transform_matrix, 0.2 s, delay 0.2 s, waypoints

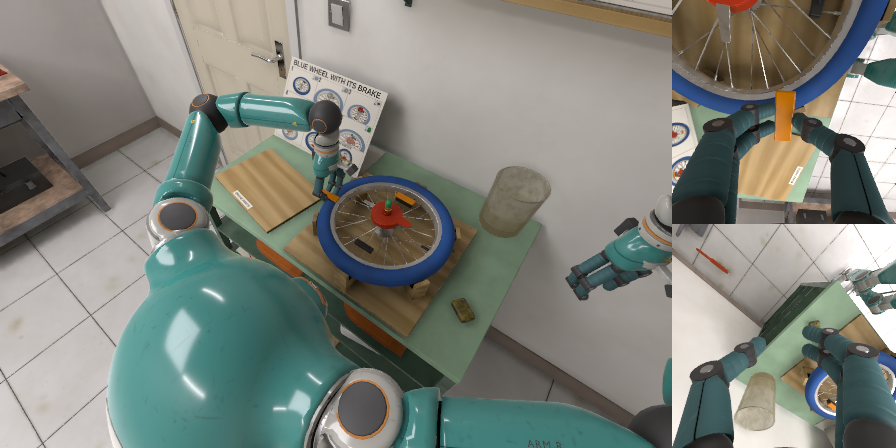R 498 -399 304, -1 0 -100, -77 63 0, 40, tips 0 -29 146, 12 28 147, -12 28 147. L 432 189 178, 0 -1 -100, -99 -14 0, 16, tips 0 17 145, 12 -16 146, -12 -16 147. Base. Camera -11 -248 820, 46 42 -78, 68 -74 0
right matrix: -0.634 -0.773 -0.005 0.498 -0.773 0.634 -0.004 -0.399 0.006 0.002 -1.000 0.304; gripper: 0.040; thumb: 0.000 -0.029 0.146; index: 0.012 0.028 0.147; middle: -0.012 0.028 0.147
left matrix: 0.144 -0.990 0.004 0.432 -0.990 -0.144 -0.008 0.189 0.008 -0.002 -1.000 0.178; gripper: 0.016; thumb: 0.000 0.017 0.145; index: 0.012 -0.016 0.146; middle: -0.012 -0.016 0.147
base: 0.000 0.000 0.000

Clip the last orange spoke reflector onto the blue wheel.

right matrix: -0.635 -0.772 -0.007 0.498 -0.772 0.635 0.001 -0.398 0.004 0.006 -1.000 0.304; gripper: 0.041; index: 0.012 0.029 0.147
left matrix: 0.100 -0.995 0.003 0.412 -0.995 -0.100 -0.008 0.100 0.008 -0.002 -1.000 0.171; gripper: 0.002; thumb: 0.000 0.004 0.140; index: 0.012 -0.006 0.143; middle: -0.012 -0.007 0.144
